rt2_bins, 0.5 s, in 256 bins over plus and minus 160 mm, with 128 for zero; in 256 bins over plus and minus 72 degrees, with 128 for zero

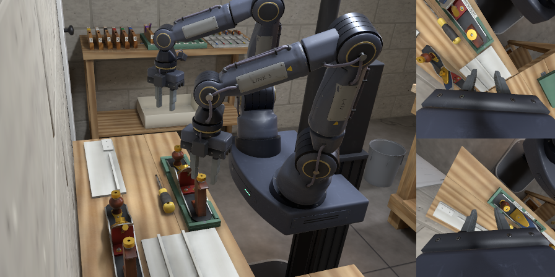R 373 -219 1056, 0 0 -100, -70 72 1, 40. L 372 210 1055, 0 0 -100, -75 67 0, 40. Base. Camera 651 1018 1612, -29 -83 -47, -95 30 6

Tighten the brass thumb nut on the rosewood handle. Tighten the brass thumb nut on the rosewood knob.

1 128 128 128 128 128 128 163 128 128 128 128 128 128 162 128 128 128
